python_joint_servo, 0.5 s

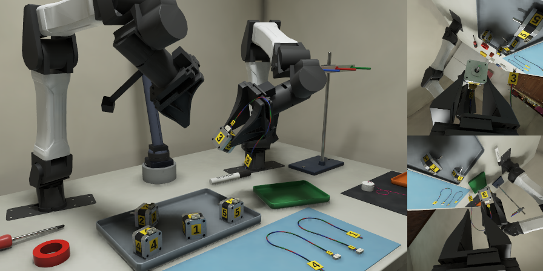R joints 26 11 73 77 46 -29, 322 -60 238, -9 73 -68, -87 28 41, 24. L joints 18 -2 111 48 22 -40, 292 68 181, -15 -92 -35, 92 0 -40, 42. Camera 939 -328 366, -87 44 -23, 45 89 -1
right.servo_j([0.447, 0.185, 1.279, 1.339, 0.801, -0.504])
right.gripper.move(0.024)
left.servo_j([0.323, -0.041, 1.944, 0.840, 0.389, -0.700])
left.gripper.move(0.042)

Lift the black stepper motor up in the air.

right.servo_j([0.590, 0.246, 1.238, 1.224, 0.736, -0.452])
left.servo_j([0.305, 0.016, 1.871, 0.975, 0.342, -0.846])
left.gripper.move(0.032)
